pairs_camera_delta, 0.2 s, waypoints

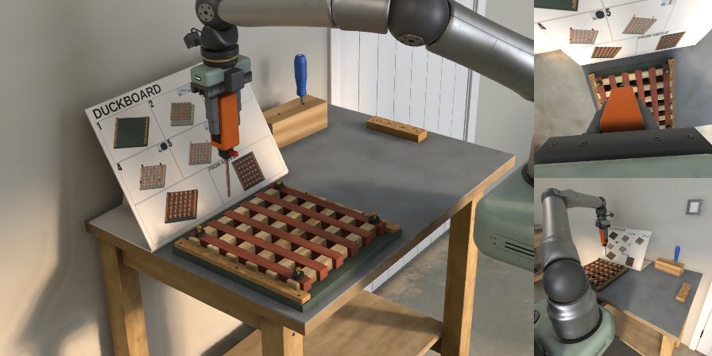R -80 -103 1623, 4 89 46, 71 -35 61, 42. Base. Camera 897, -4 -89 -46

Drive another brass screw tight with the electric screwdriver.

position x=-37 y=+21 z=-38 rotation rx=+0.1 ry=+0.8 rz=+0.4 grip=-10
